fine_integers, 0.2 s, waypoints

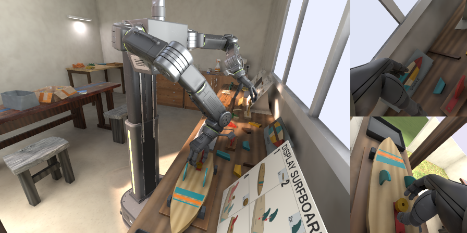R 440 -149 80, 1 0 -100, -31 -95 0, 34, tips 12 16 104, 20 63 105, 5 63 106, -8 34 52, -19 33 47. L 433 255 260, -1 0 -100, -100 -2 1, 81, tips 13 10 103, 18 -89 104, 3 -90 105, -11 -90 102, -24 -88 86. Base. Camera 738 -643 517, -61 69 -39, 75 66 2
43991,-14924,8045,31016,-4847,88,3444,1184,1574,10402,2030,6268,10524,504,6288,10554,-839,3389,5196,-1857,3320,4704,43330,25453,26043,22348,-22004,-39,8060,1268,1036,10330,1773,-8904,10425,335,-8954,10525,-1054,-9012,10210,-2364,-8789,8573,0,0,0

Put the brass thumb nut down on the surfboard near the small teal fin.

44000,-14794,8389,27977,-14339,123,3449,1149,1561,10400,2022,6328,10520,502,6323,10548,-844,3384,5395,-1835,3300,4756,43320,25446,26049,22343,-21999,-42,8060,1268,1036,10330,1773,-8904,10425,335,-8954,10525,-1054,-9012,10210,-2364,-8789,8573,-14,-6,1
